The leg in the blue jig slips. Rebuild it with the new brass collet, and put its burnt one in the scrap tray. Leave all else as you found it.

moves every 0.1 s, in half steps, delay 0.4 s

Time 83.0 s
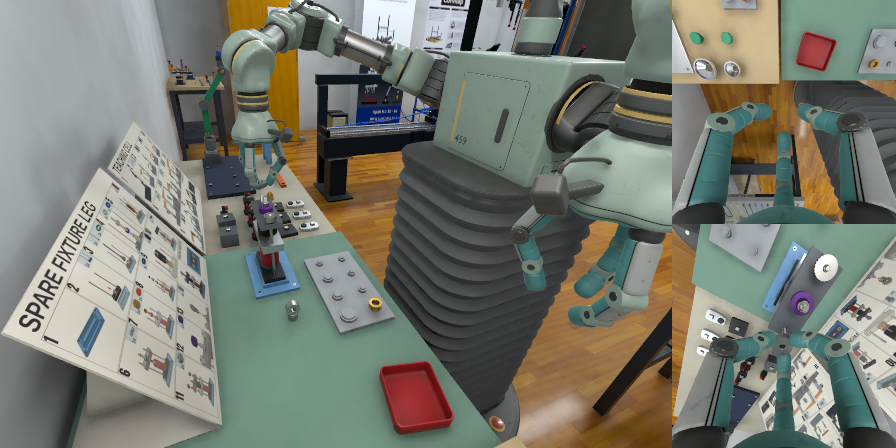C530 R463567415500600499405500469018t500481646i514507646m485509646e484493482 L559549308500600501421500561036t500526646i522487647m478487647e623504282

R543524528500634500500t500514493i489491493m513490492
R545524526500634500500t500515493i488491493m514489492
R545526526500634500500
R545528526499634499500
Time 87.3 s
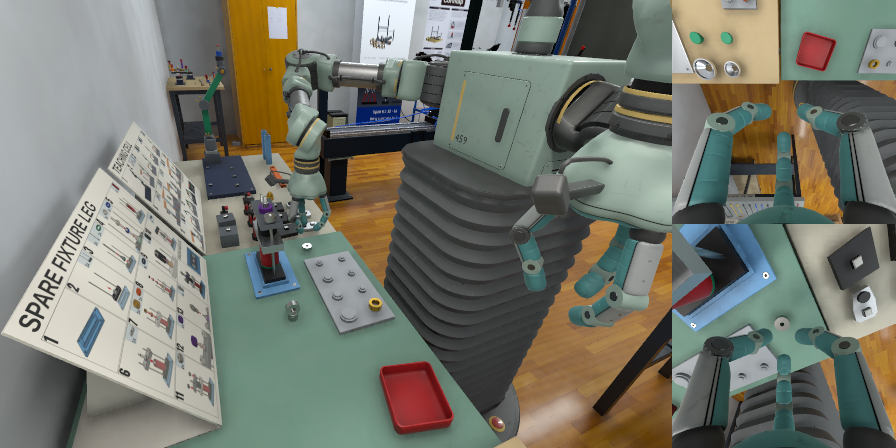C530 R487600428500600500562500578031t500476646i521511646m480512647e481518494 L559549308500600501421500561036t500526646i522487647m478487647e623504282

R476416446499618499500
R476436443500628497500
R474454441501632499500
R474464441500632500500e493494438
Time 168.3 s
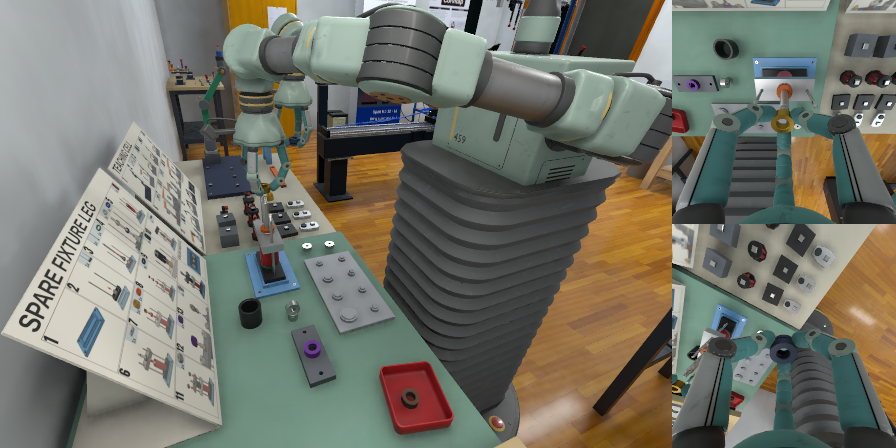C530 R476561462500600500593500537024t500480646i516510645m482510645e501503527 L466568403500600500421500561021t500517646i517491646m484491646e522504360

L503510503
L503512500
L503510497
L506512497
L506510497
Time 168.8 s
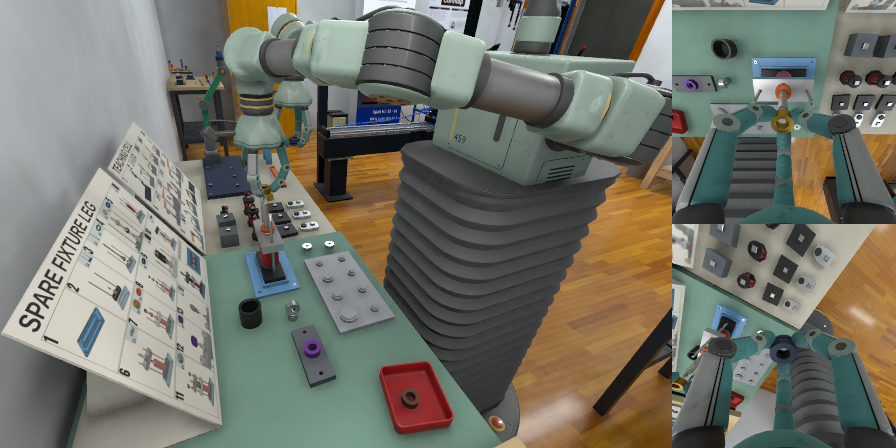C530 R476561462500600500593500537024t500480646i516510645m482510645e501503527 L466570404500600500421500561021t500517646i517491646m484491646e522505360

L504512499i490506495m508506496
L504510499
Rt499506498i492497497m510495496 L504510499
L504510499
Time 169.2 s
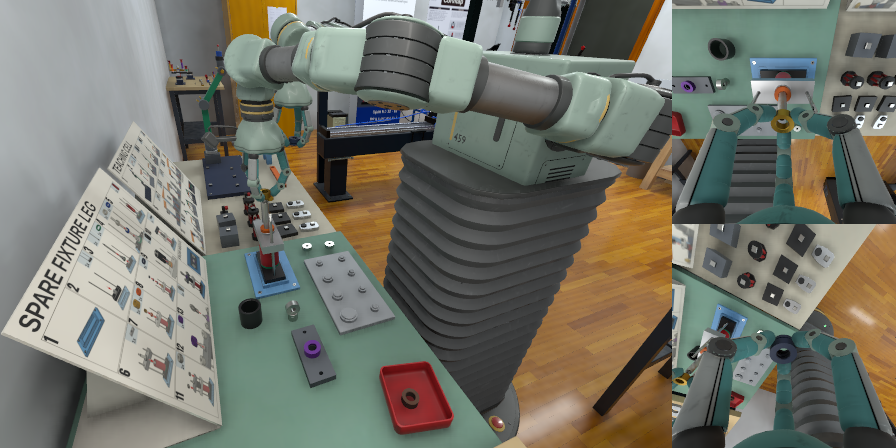C530 R476561462500600500593500537024t500480646i516510645m482510645e501503527 L466572404500600500421500561021t500517646i517491646m484491646e522507360

L504512499
Rt499506498i491497496m511493495 L504512499
L504510499
L504510499
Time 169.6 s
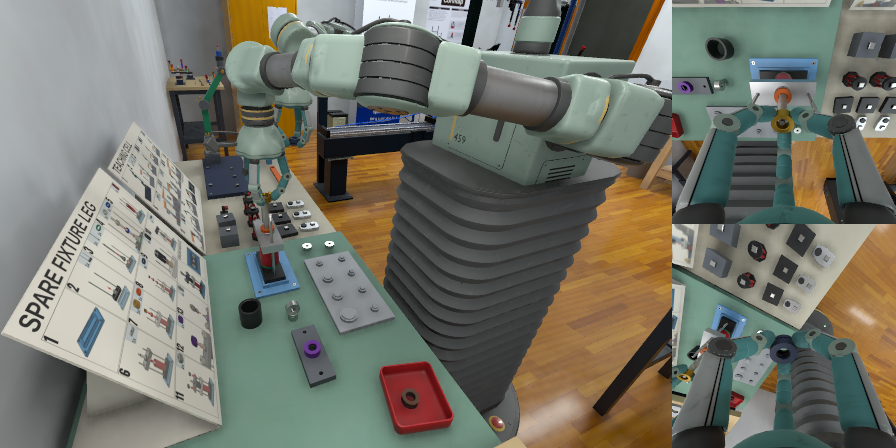C530 R476561462500600500593500537024t500480646i516510645m482511646e501503527 L466574404500600500421500561021t500517646i517491646m484491646e522508360

L503510500
L503510500
L503510500
L504510499
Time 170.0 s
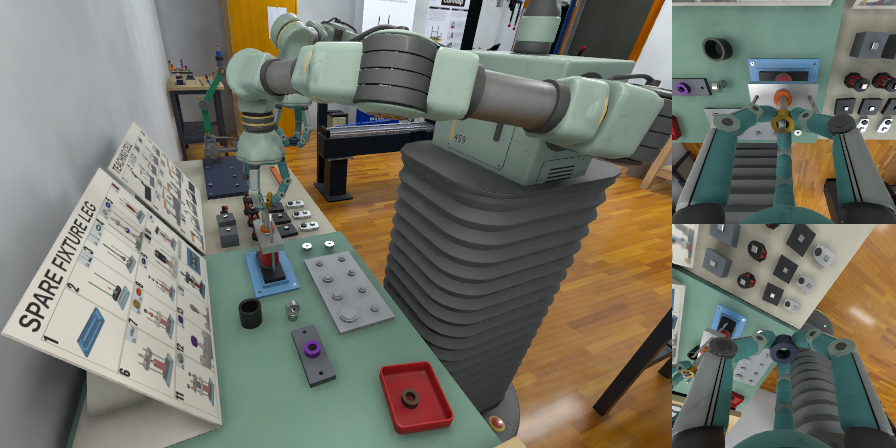C530 R476561462500600500593500537024t500480646i516510645m482510646e501503527 L466577404500600500421500561021t500517646i517491646m484491646e521510360

L504512499
L504512499
L504510499
L504510499
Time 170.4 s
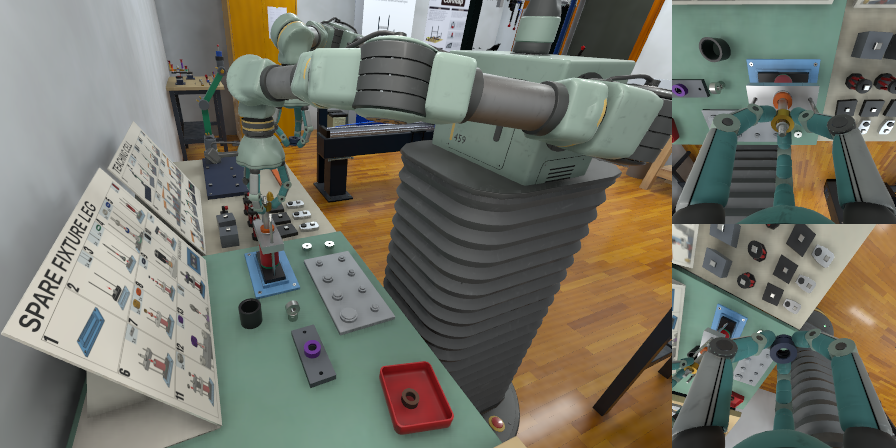C530 R476561462500600500593500537024t500480646i516510645m482510646e501503527 L466579404500600500421500561021t500517646i517491646m484491646e521512360

Rt499506497m511495495 L504510499
L504510499
L504510499
L504510499
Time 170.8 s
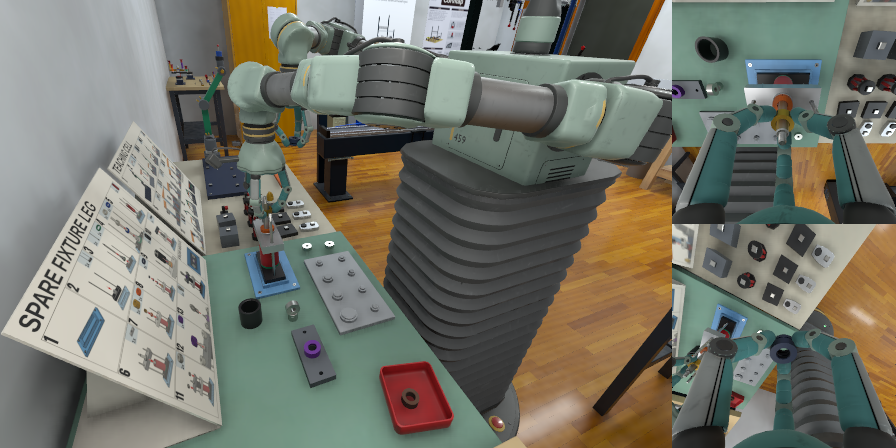C530 R476561462500600500593500537024t500480646i516510645m482510646e501503527 L466582404500600500421500561021t500517646i517491646m484491646e521513360

L504512499
L504512499
L503510500
L503510500
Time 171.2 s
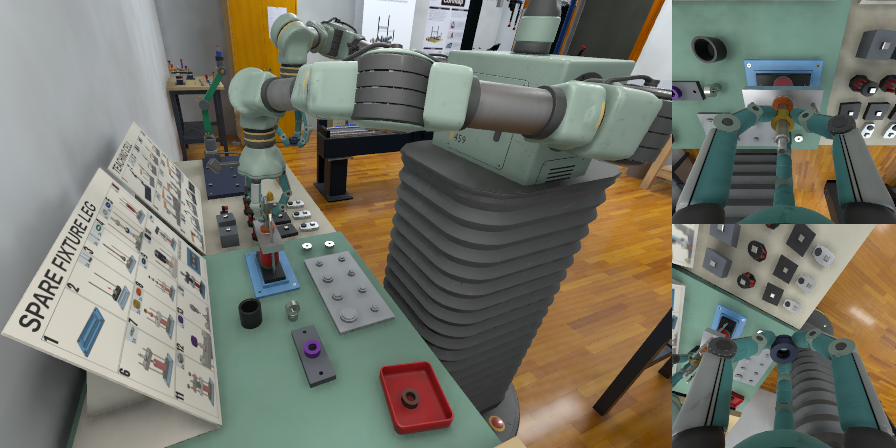C530 R476561462500600500593500537024t500480646i516510645m482511646e501503527 L466584404500600500421500561021t500517646i517491646m484491646e521515360

L504510499
L504512499
L504510499m508505497
L504510499
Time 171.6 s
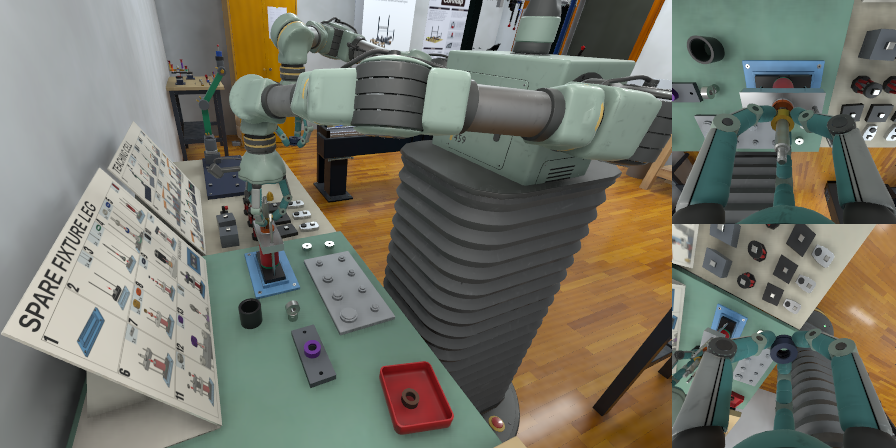C530 R476561462500600500593500537024t500480646i516510645m482511646e501503527 L466587404500600500421500561021t500517646i517491646m484491646e520516360

L504510499
L504510499
hold
L504496499
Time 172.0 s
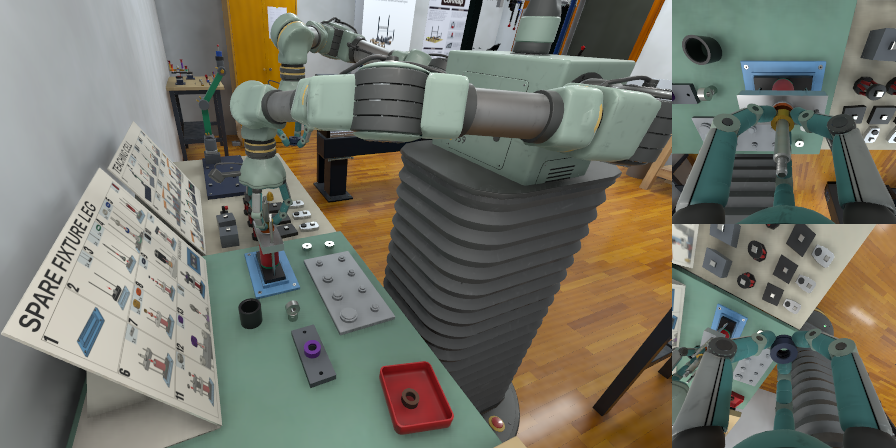C530 R476561462500600500593500537024t500480646i516510645m482511646e501503527 L466589404500600500421500561021t500517646i517491646m483491646e520518360

hold
hold
hold
hold
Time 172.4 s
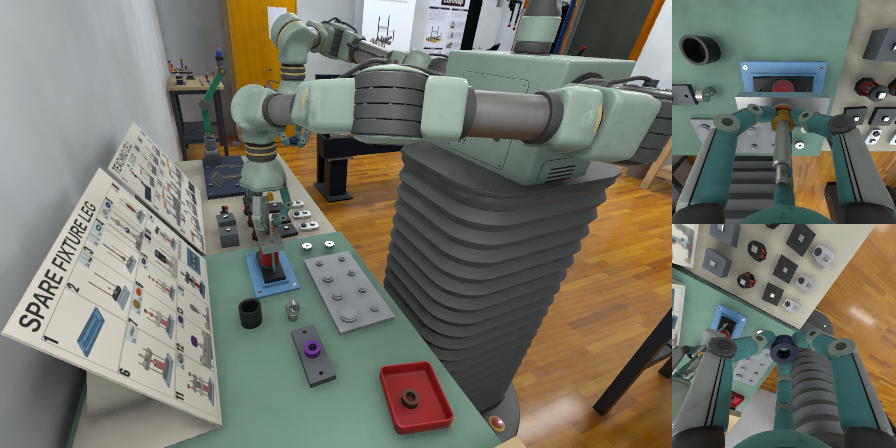C530 R476561462500600500593500537024t500480646i516510645m482511646e501503527 L466590404500600500421500561021t500517646i517491646m483492646e520519360

hold
Li491505496m508503496
L501498499t500496498i496503498m504502498
Lt500501500i500501500m499500500
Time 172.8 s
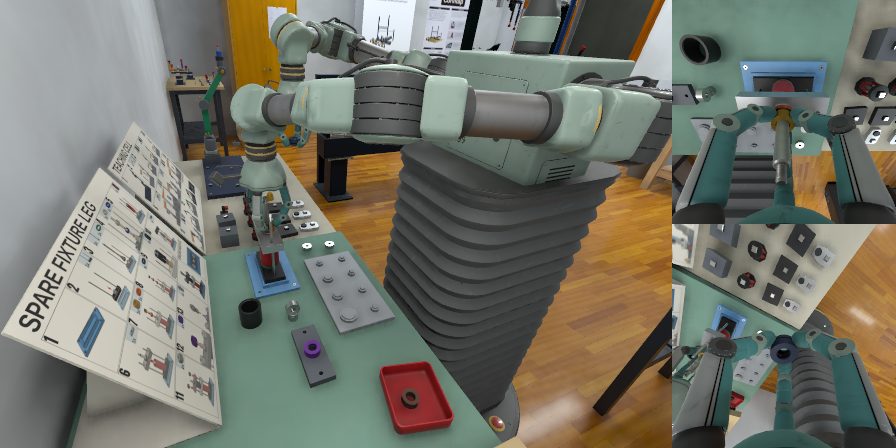C530 R476561462500600500593500537024t500480646i516510645m482511646e501503527 L466590404500600500421500561021t500517646i517491646m483492646e520518360

Rt499506498i491498497m510493496 Lt500502500i501499500m498500500
Lt500503500i502499500m498499500
L504496499m498499500
Rt499506497m511494494
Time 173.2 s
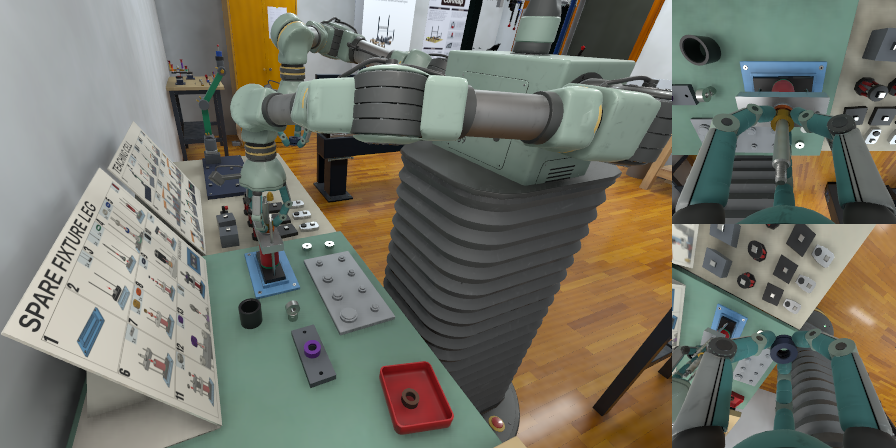C530 R476561462500600500593500537024t500480646i516510645m482511646e501503527 L466590404500600500421500561022t500518646i518490646m483491646e520518360

L504496499t500502500m499499500
Lt500502500m500499500
L504484499i500499500m500499500
L504462499t500501500m500499500
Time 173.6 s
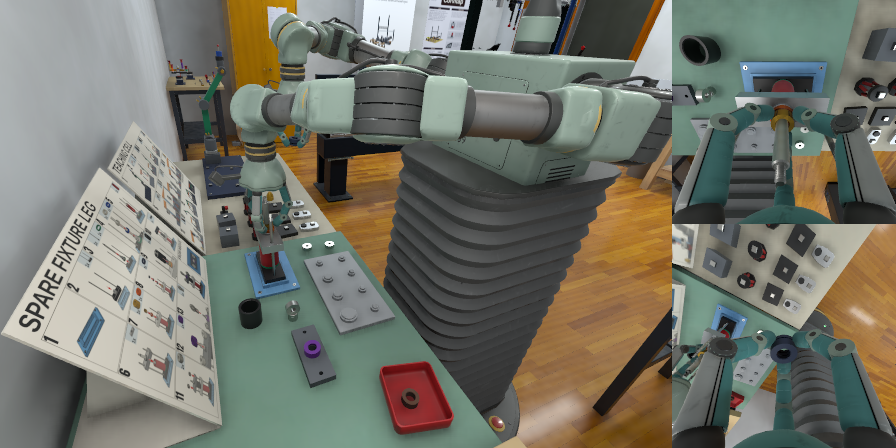C530 R476561462500600500593500537024t500480646i516511646m482510646e501503527 L466590404500600500421500561027t500521646i520490646m480490646e520518360

Rt499505498i492496496m510495496 L504438499
L504424499
Rt499505498m511494495 L504418499
L504416499
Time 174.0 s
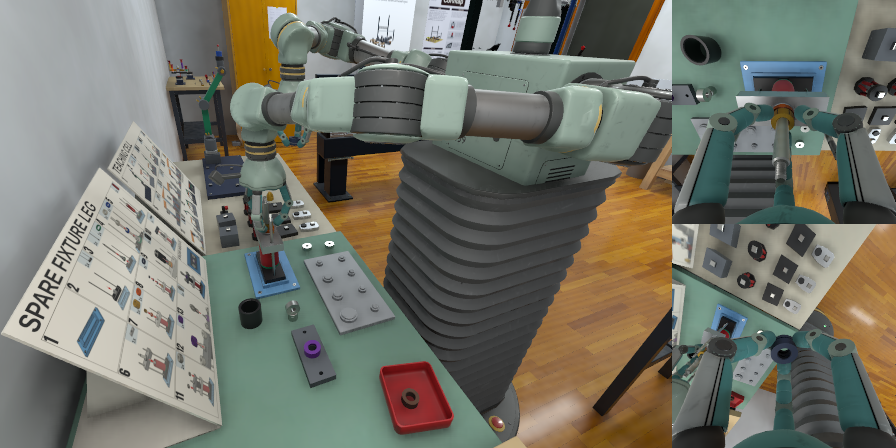C530 R476561462500600500593500537024t500481645i516511646m482511646e501503527 L466588404500600500421500561029t500523646i520489646m480489646e520517360

R502498484 L514416489
R498502463 L529418472
R490506429 L553434443
R485512398 L578458414501500499500
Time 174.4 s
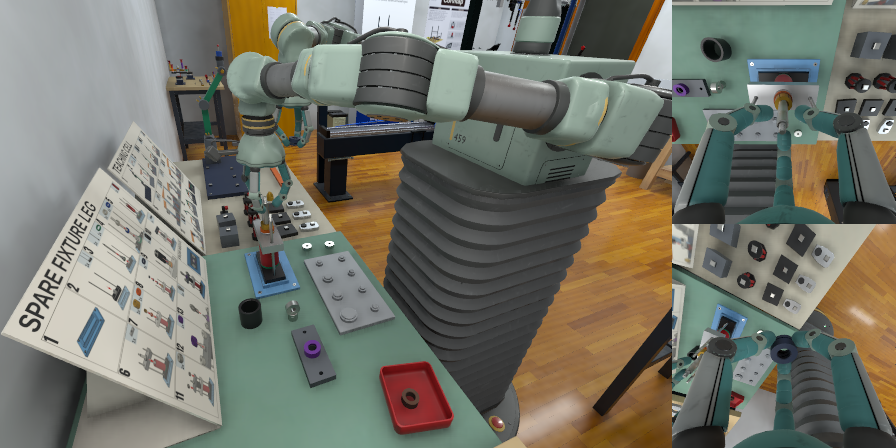C530 R476561462500600500593500537024t500480646i516510646m482511646e501503527 L466574404500600500421500561030t500523646i520489646m480489646e522508360

R483514375 L597478396
R483516364 L604486389
R482516362 L607486392
R481516365 L607486395
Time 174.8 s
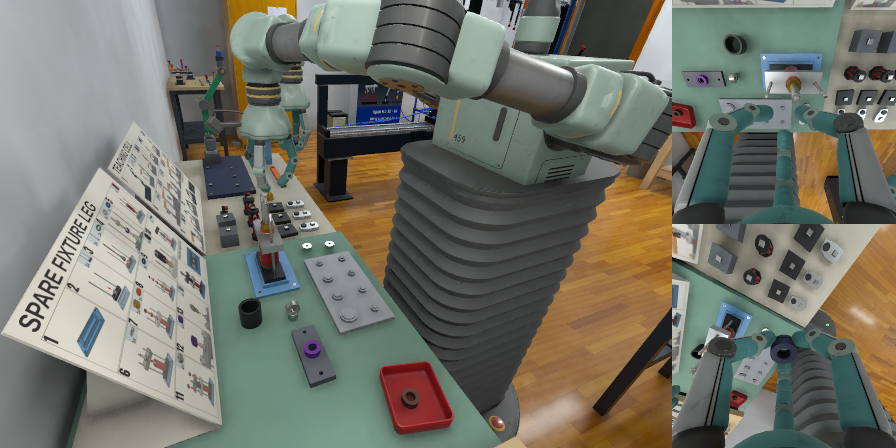C530 R474563452500600500593500537024t500480646i516510646m482511646e494502518 L474562396500600500421500562030t500523646i520489646m480489646e526498347

R481516368 L605486396
R484516374 L604486395
R485514392 L604486392
R489508419 L605486390
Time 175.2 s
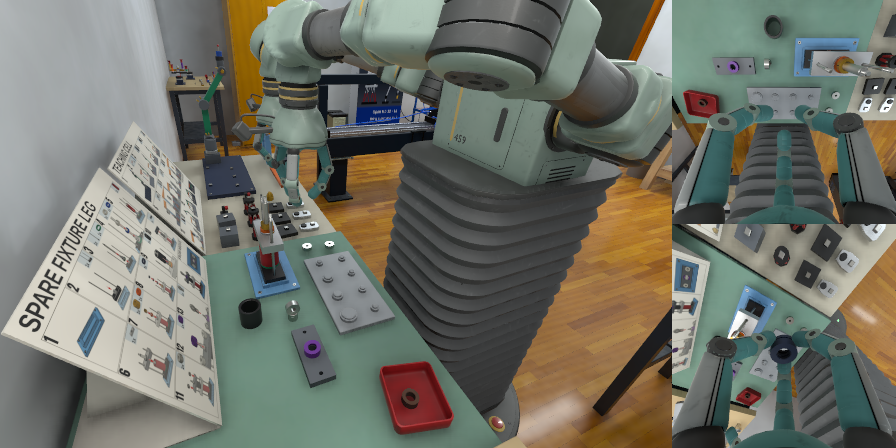C530 R470566427500600501593500537024t500480646i516510646m482511646e484502495 L492560376499600500421499562030t500523646i520489646m480489646e539494323

R495504452 L605486393
L605486396
L604486397
L603486396
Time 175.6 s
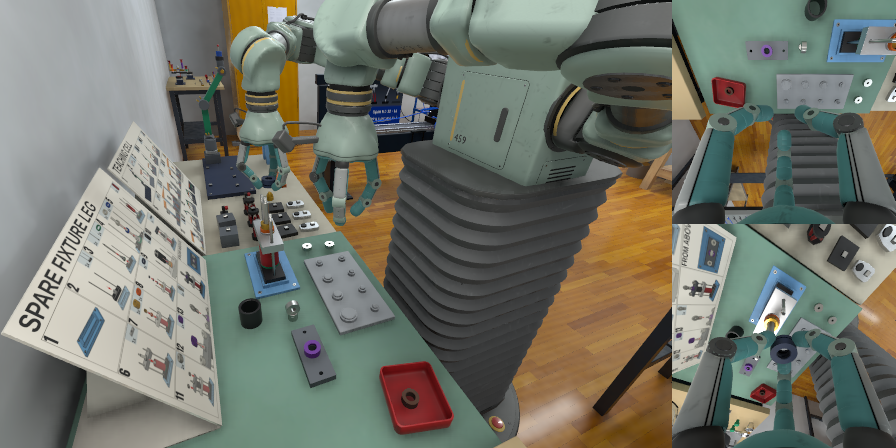C530 R467569407500600501593500537024t500480646i516510646m482511646e481503475 L511558357499600501421499562030t500523646i520489646m480489646e557493304

L603486396
L601486395
L601486397
L597486402
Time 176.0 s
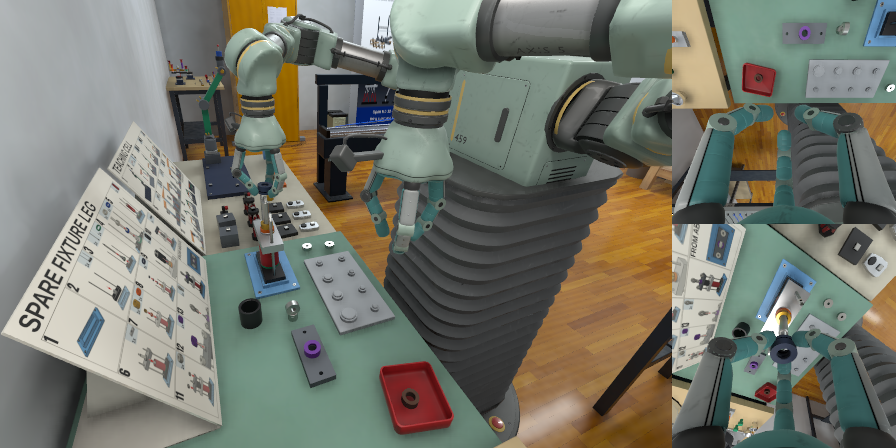C530 R467569404500600500593500537024t500480646i516510646m482511646e480504473 L529556337500600501421499562030t500523646i520489646m480489646e581494289

L582486418
L561490439
R500498503t499505498i491498496m512493494 L536492465
L516494485
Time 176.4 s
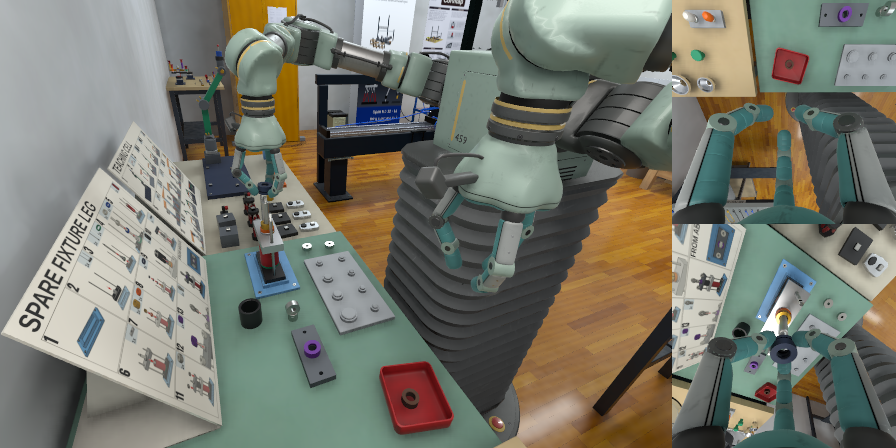C530 R467569404500600500593500537024t500480646i516510646m482511646e480504473 L547554318500600501421499561030t500523646i520489646m480489646e608500282

hold
Rt499505498m510494495
hold
hold
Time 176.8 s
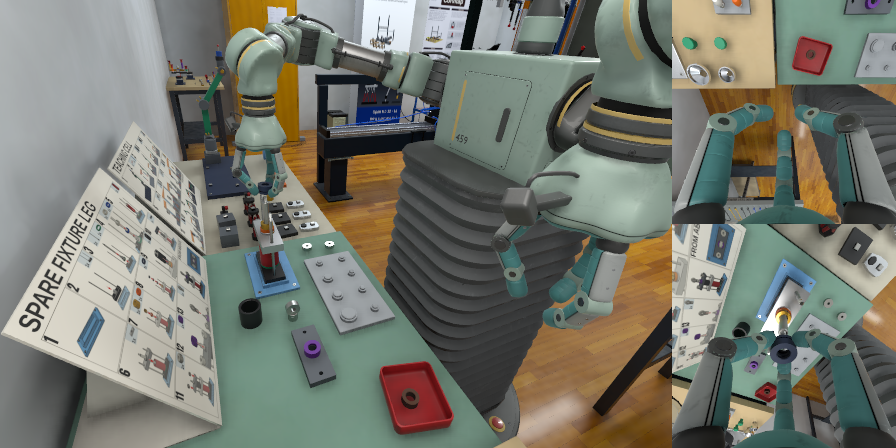C530 R467569404500600500593500537024t500480646i516510645m482511646e480504473 L556553310500600501421499562030t500523646i520489646m480489646e619504282

hold
hold
hold
R500498506 L500496506
R498498507 L498496507
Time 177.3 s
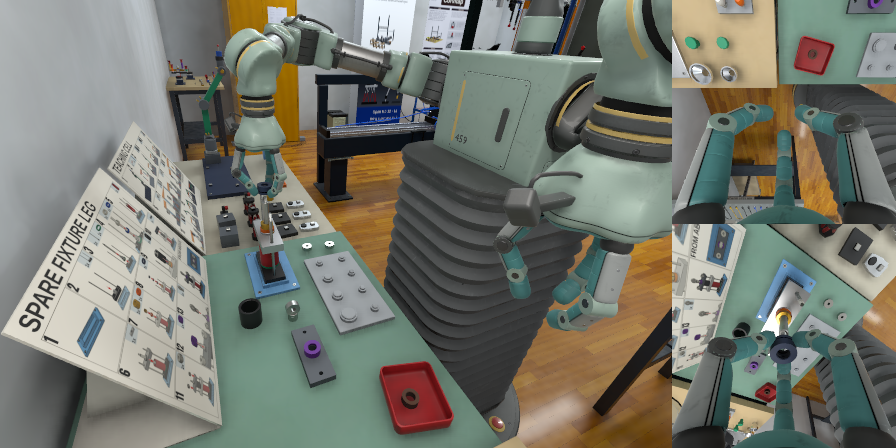C530 R467569403500600500593500537024t500480646i516510645m482510646e480504473 L556552309500600500421500562030t500523646i520489646m480489646e619504282

hold
hold
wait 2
R501502504
R499506504
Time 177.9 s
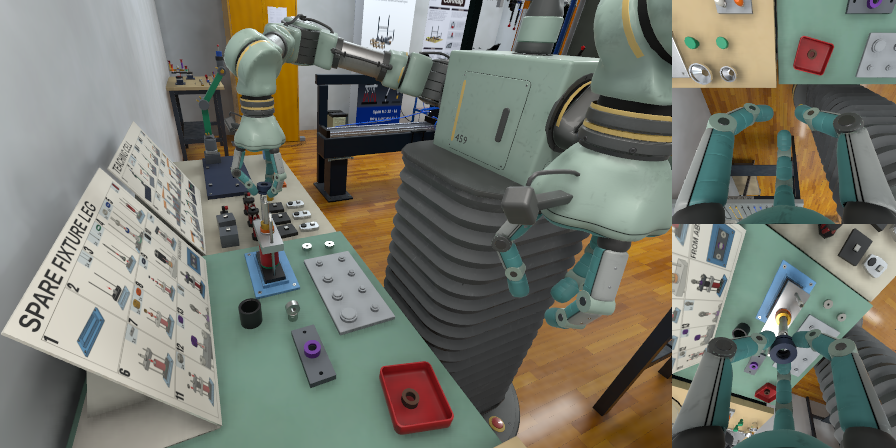C530 R466570404500600500593500537024t500480646i516510645m482510646e480504473 L555552310500600500421500561030t500523646i520489646m480489646e619504282

R497510506
R499510504t499505498i492497496m511495495
R501510504
R503510503
R503510503
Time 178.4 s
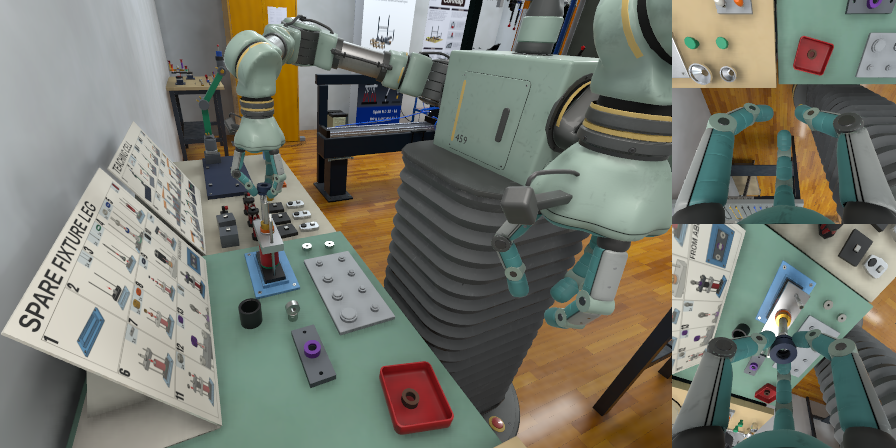C530 R466571404500600500593500537024t500480646i516510645m482510646e480505473 L555552310500600500421500561030t500523646i520489646m480489646e619504282

R501512501
R500512503
R501512504t499505498m512494495
R501510504
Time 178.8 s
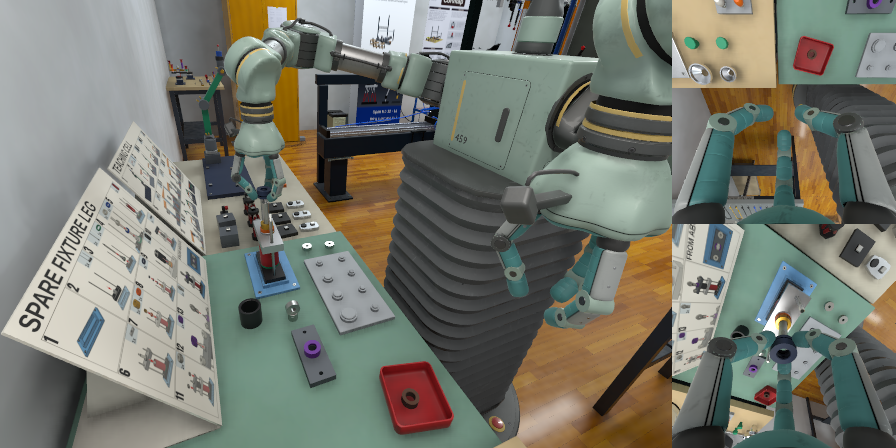C530 R466573404500600500593500537024t500480646i516510645m482511646e480506473 L555552310500600500421500561030t500523646i520489646m480489646e619504282

R503510503
R503512503t499505498m510495495
R501498501
hold
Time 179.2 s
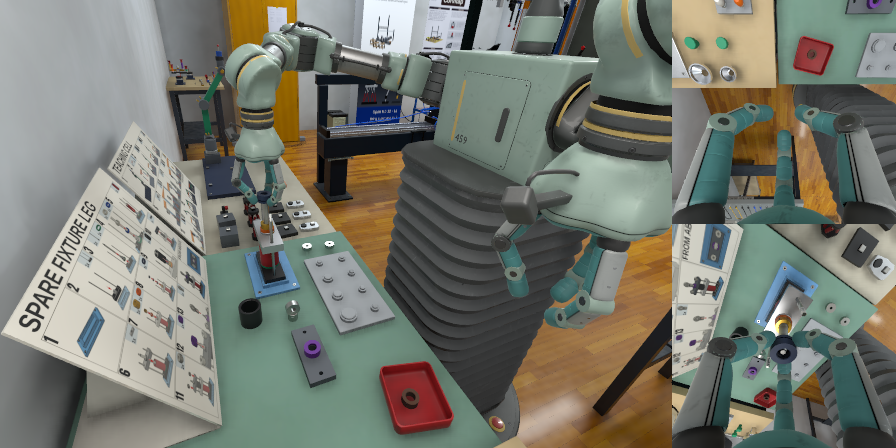C530 R466575405500600500593500537024t500480646i516510645m482511646e480508473 L555552310500600500421500561030t500523646i520489646m480489646e619504282

R500494503
Rt499505498m511494495
hold
hold
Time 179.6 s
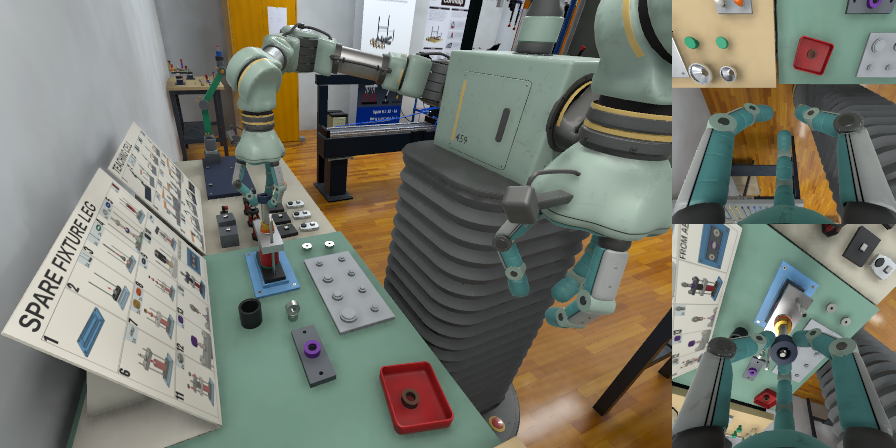C530 R466576404500600500593500537024t500480646i517510645m483511645e480508473 L555552310500600500421500561030t500523646i520489646m480489646e619504282

R503494503
R503482503
R503470503
R504464501
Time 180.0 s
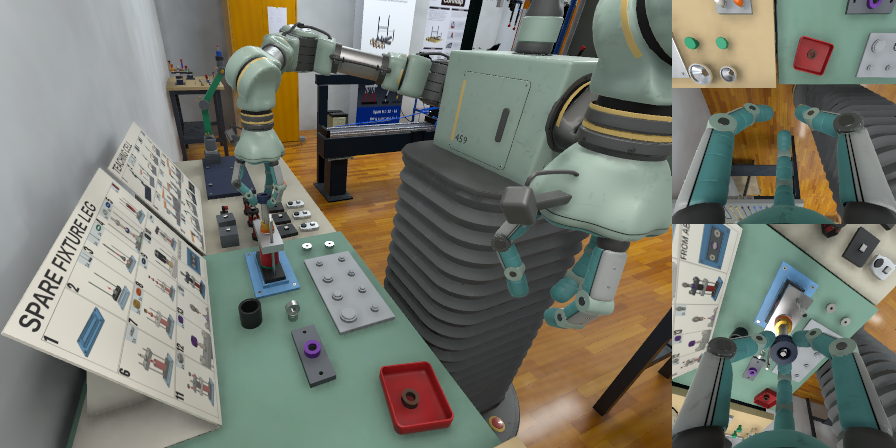C530 R466576404500600500593500537024t500480646i517510645m483511645e480508473 L555552310500600500421500561030t500523646i520489646m480489646e619504282

R506466500
hold
R503488500
Rt499506498i491498497m510493496
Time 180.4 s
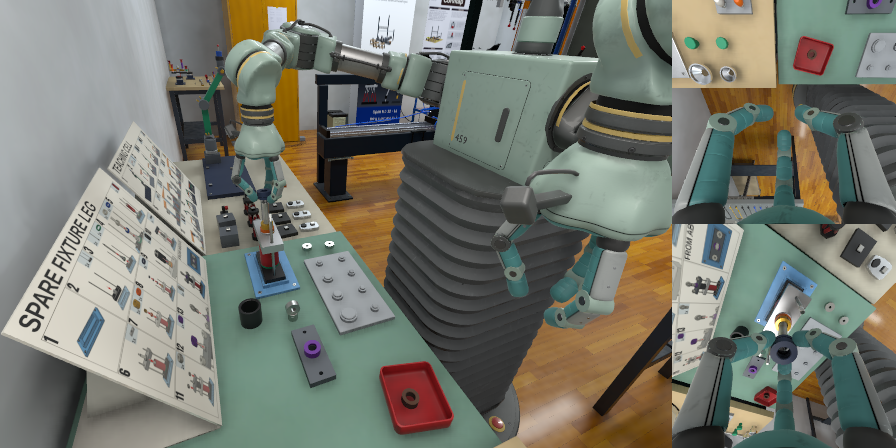C530 R466572405500600500593500537024t500480646i517510645m483511645e480505474 L555552310500600500421500562030t500523646i520489646m480489646e619504282

hold
R501498504
Rt499505498m511493494
hold
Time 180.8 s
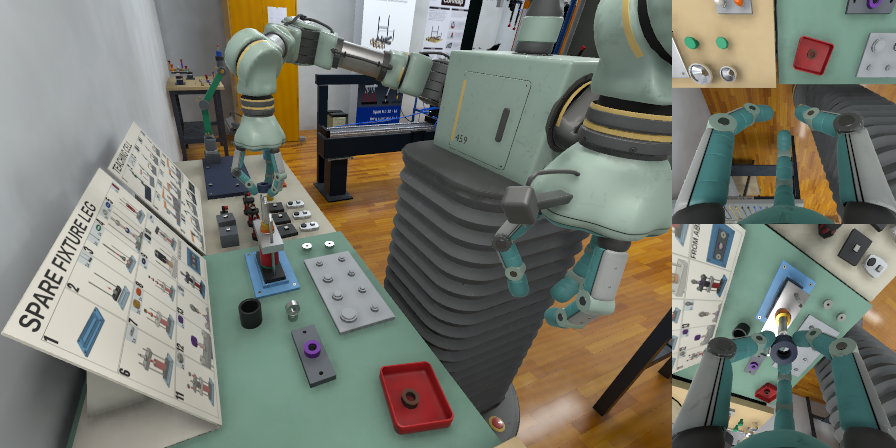C530 R467569404500600500593500537024t500480646i517510645m482511645e480504473 L555552310500600500421500561030t500523646i520489646m480489646e619504282

hold
Rt499506498m510495495
R501502501
R501506499
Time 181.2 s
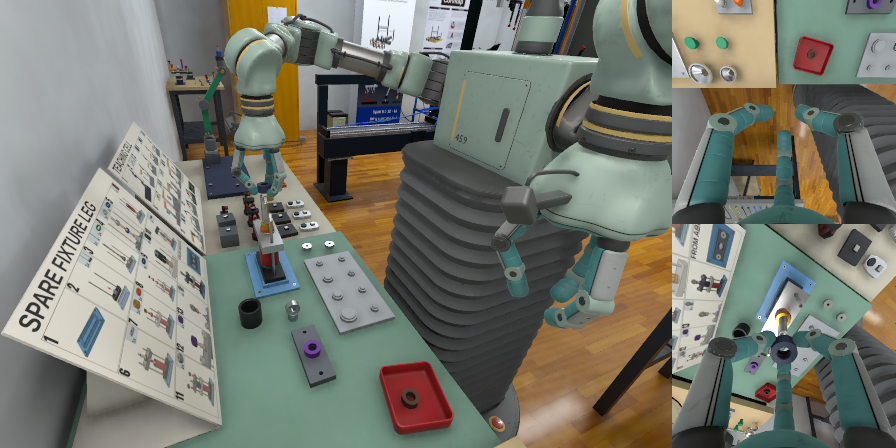C530 R467569404500600500593500537024t500480646i516510645m482510646e480504473 L555552310500600500421500561030t500523646i520489646m480489646e619504282

R501510499t499505498m511494495
R503510500
R503510503
R503510503
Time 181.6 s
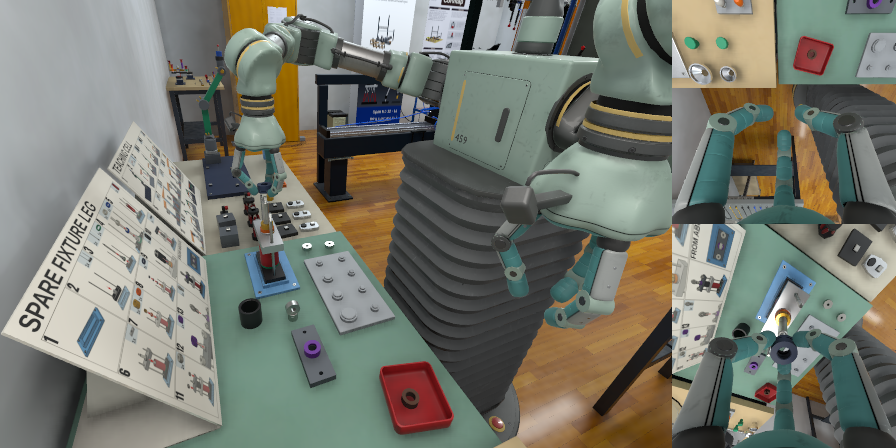C530 R467570404500600500593500537024t500481646i516510645m482511646e480504473 L555552310500600500421500562030t500523646i520489646m480489646e619504282

R501512504
R500512503
R500512503
R501510501
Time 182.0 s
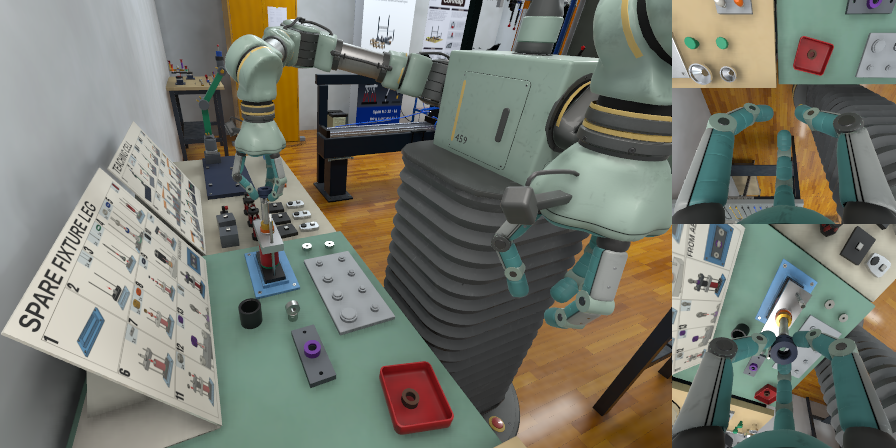C530 R467572404500600500593500537024t500480646i516510645m482511646e480506473 L555552310500600500421500561030t500523646i520489646m480489646e619504282

R503510503
R503510503
R501512504
R501512504
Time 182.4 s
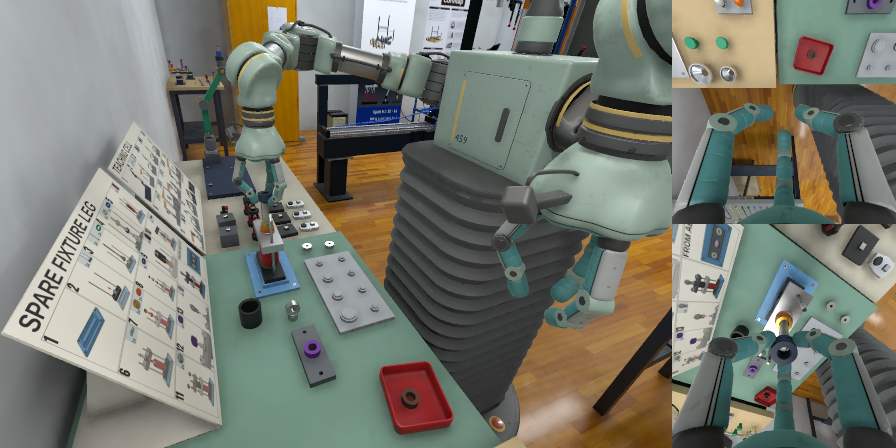C530 R466575404500600500593500537024t500480646i516510645m482511646e480507473 L555552310500600500421500561030t500523646i520489646m480489646e619504282

R501512501
R501510501
R501510501
R503510503
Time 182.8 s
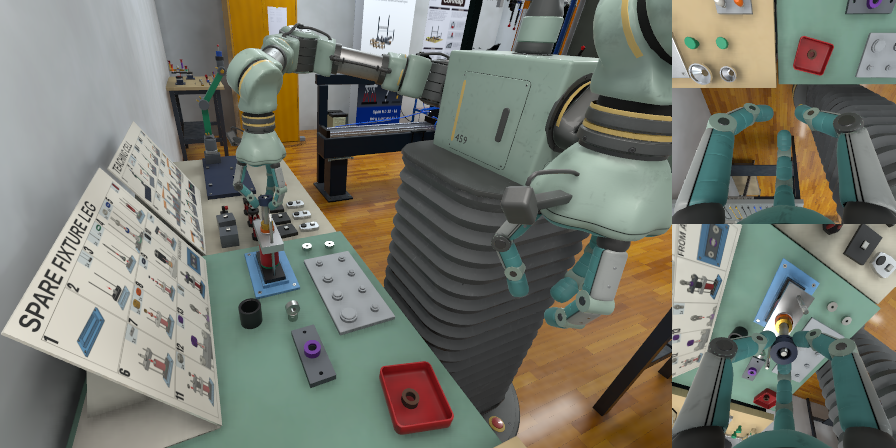C530 R467577404500600500593500537024t500480646i516510645m482511646e479509473 L555552310500600500421500561030t500523646i520489646m480489646e619504282

R503512503
R501512504
R500512503t499505497m512493494
R500510503
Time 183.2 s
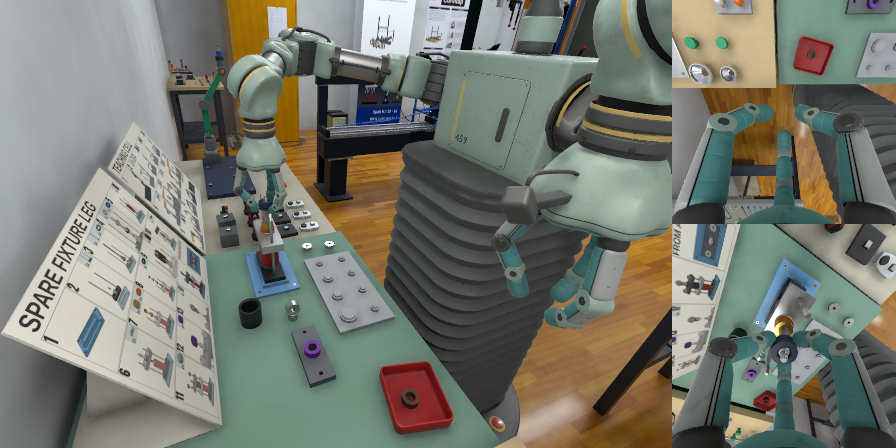C530 R467580404500600500593500537024t500480646i516510645m482511646e479510472 L555552310500600500421500562030t500523646i520489646m480489646e619504282

R501510501
R503510503t499505498m511494495
R503512503
R503512503
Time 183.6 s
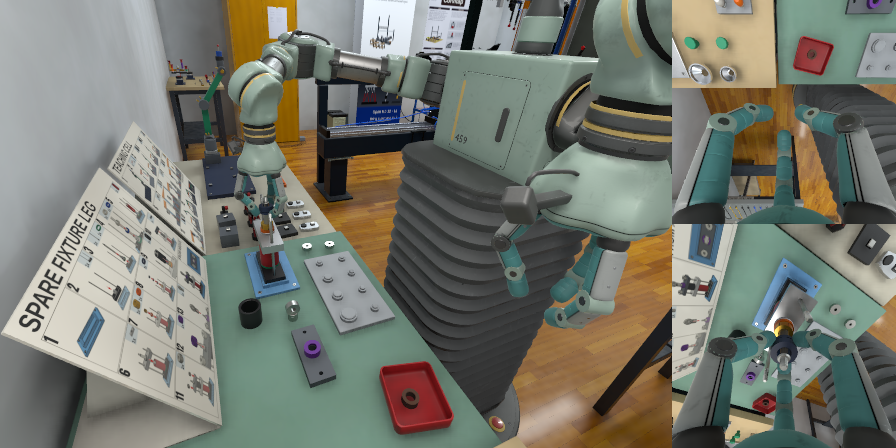C530 R466582404500600500593500537024t500480645i516510645m482511646e479512472 L555552310500600500421500561030t500523646i520489646m480489646e619504282

R501512501
R501510501
R500510503
R501510504
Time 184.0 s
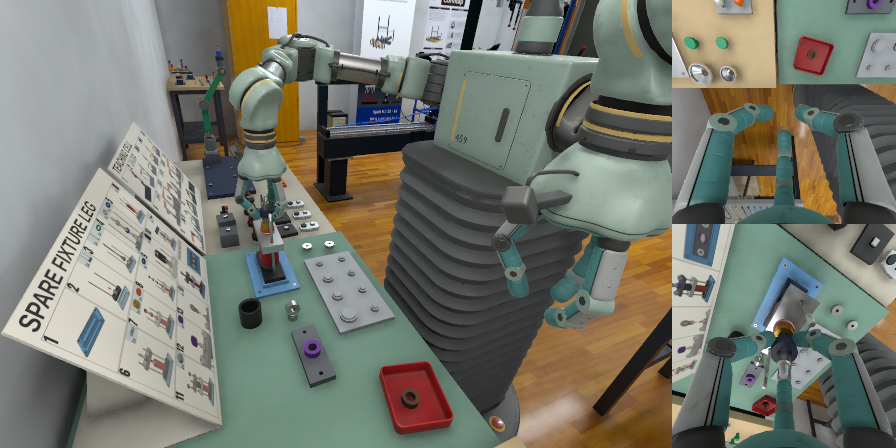C530 R467585404500600500593500537024t500480645i516510645m482511646e479513472 L555552310500600500421500561030t500523646i520489646m480489646e619504282

R501512504
R503512503
R501512501
R501510501
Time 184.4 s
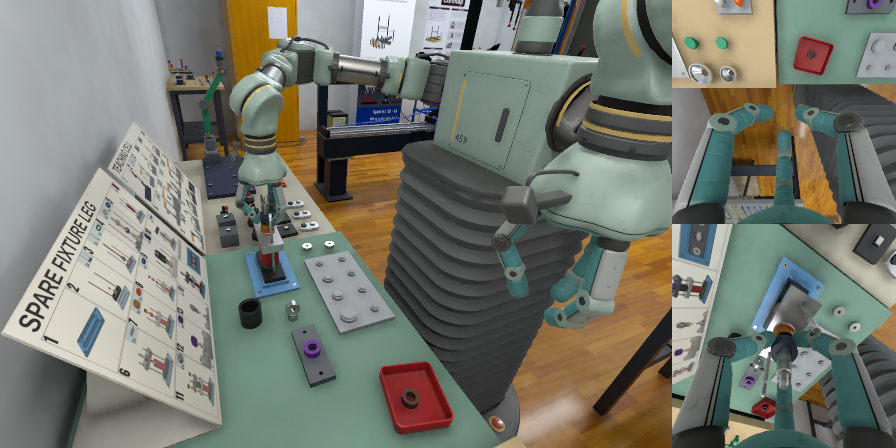C530 R467587404500600500593500537024t500480645i516510645m482511646e479515472 L555552310500600500421500561030t500523646i520489646m480489646e619504282

hold
R501496504
hold
hold
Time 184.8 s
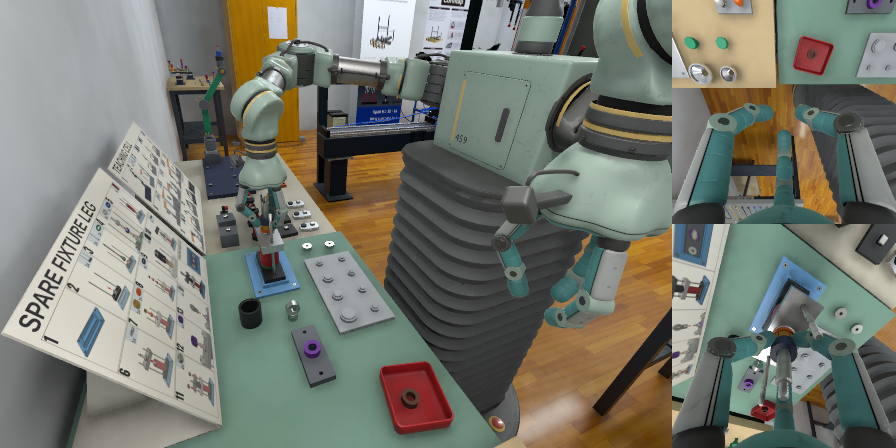C530 R467589404499600500593500537024t500480645i516510645m482511645e478516472 L555552310500600500421500561030t500523646i520489646m480489646e619504282

R501498501
hold
hold
Rt500503499i495498498m506497497
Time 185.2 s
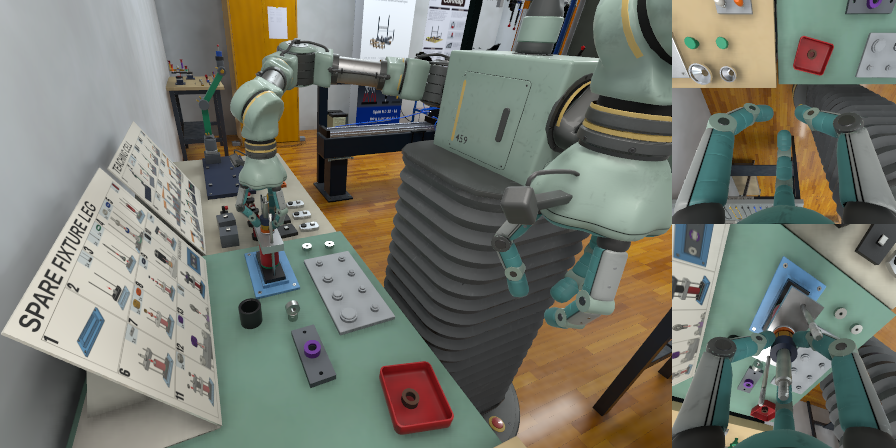C530 R466589404500600500593500537024t500480645i516510645m482511645e478516472 L555552310500600500421500561030t500523646i520489646m480489646e619504282

Rt500501500i499500500m501500500
Rt500499500i501501500m499501500
Rt500497500i502501500m498501500
R503498503t500496500i503502500m497501500
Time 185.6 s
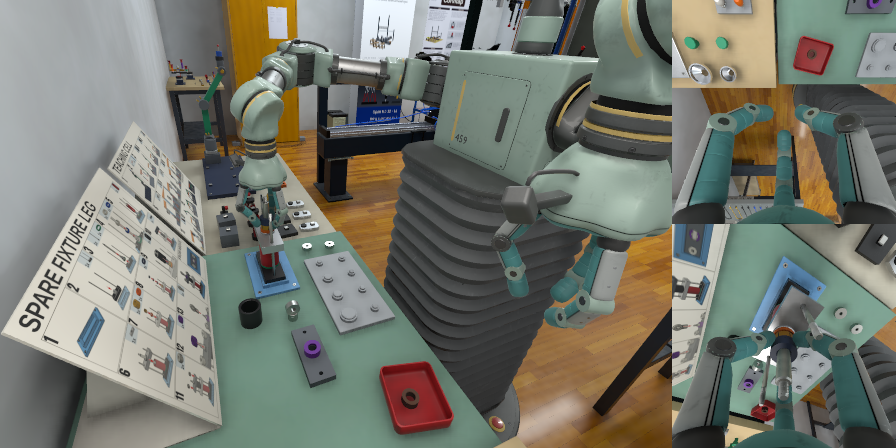C530 R467589404500600500593500537024t500480645i516510645m482511645e478516472 L555552310500600500421500562030t500523646i520489646m480489646e619504282

Rt500492500i507504500m494503500
Rt500489501i511506501m491505501
Rm492504501
Rt500495500
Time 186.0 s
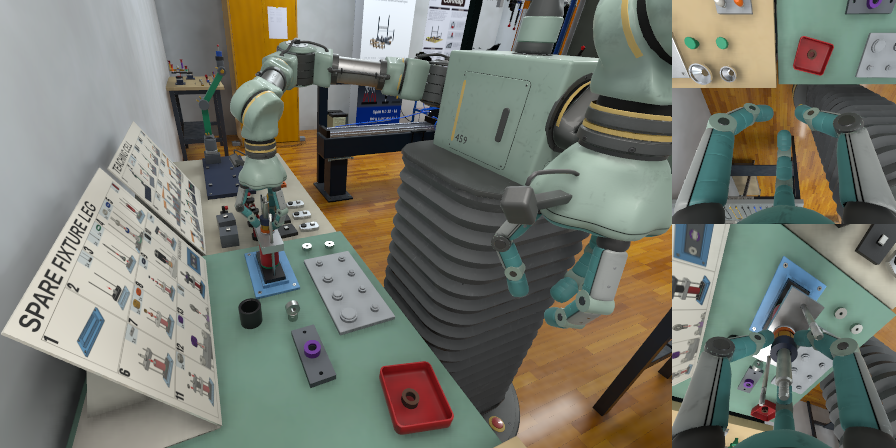C530 R467589404500600500593500537030t500477646i519512646m480512646e478516472 L555552310500600500421500561030t500523646i520489646m480489646e619504282

Rt500498500i503501500
hold
Rt500499500m499501500
R500486503
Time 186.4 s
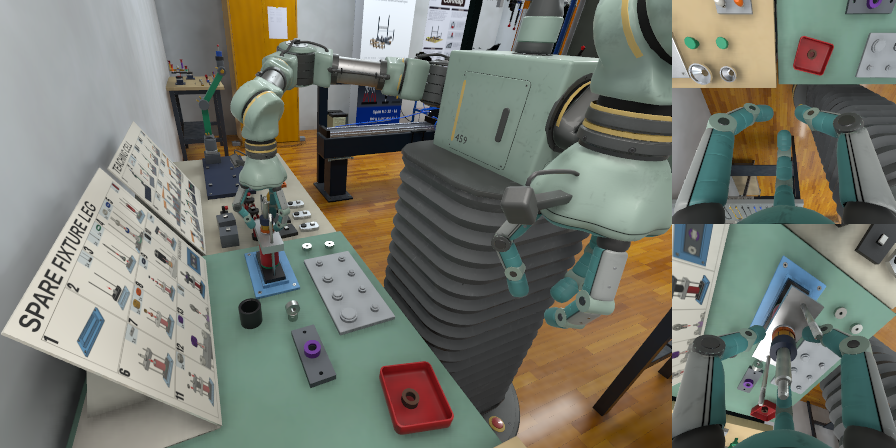C530 R467589404500600500593500537051t500467646i529517647m471517647e478516472 L555552310500600500421500561030t500523646i520489646m480489646e619504282

R500466503
R501442501
R503426503
R503418503
R503416503
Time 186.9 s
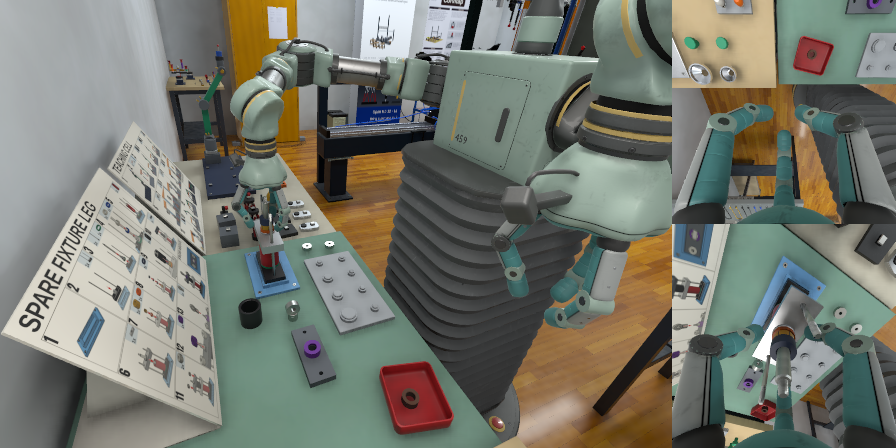C530 R466587404500600500593500537053t500465646i530517647m470518647e479515472 L555552310500600500421500561030t500523646i520489646m480489646e619504282

R500424486
R498442452
R493470412
R493500380
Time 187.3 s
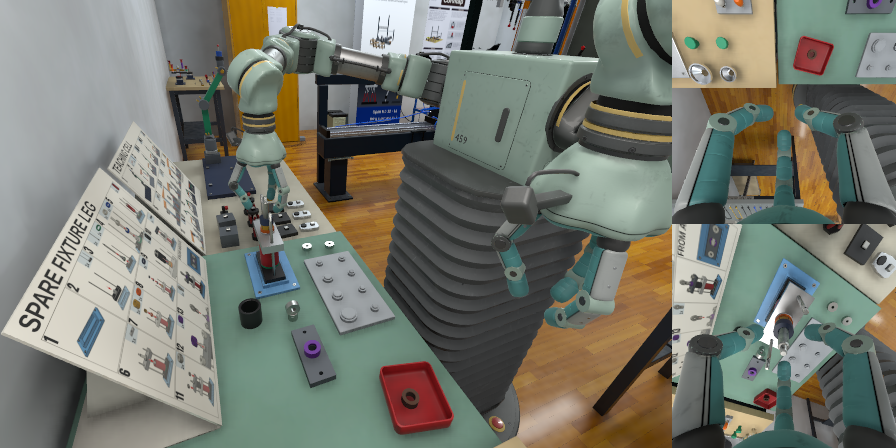C530 R467573404499600500593501537054t500465646i530517647m470518647e480506473 L555552310500600500421500562030t500523646i520489646m480489646e619504282

R491526370
R491546375
R492562397
R494574422
